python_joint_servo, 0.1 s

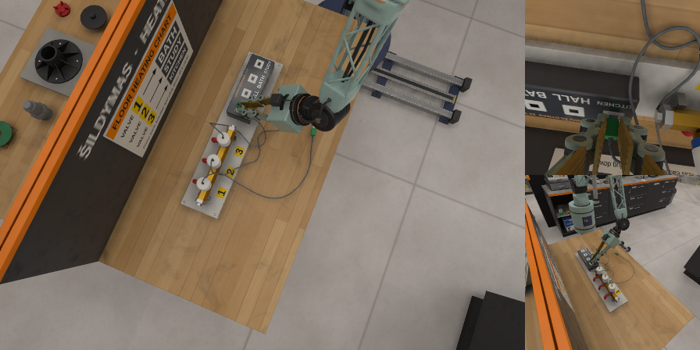R joints 0 55 100 -69 52 149, 825 -245 96, 0 -74 -67, 100 0 0, 17. Torso joints 155. Camera 1163 -46 1119, -14 -6 -99, -38 93 0
arm.servo_j([-0.007, 0.968, 1.749, -1.205, 0.914, 2.592])
arm.gripper.move(0.017)
torso.move(0.155)

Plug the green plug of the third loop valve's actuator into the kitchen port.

arm.servo_j([-0.005, 0.977, 1.746, -1.207, 0.905, 2.596])
arm.gripper.move(0.007)
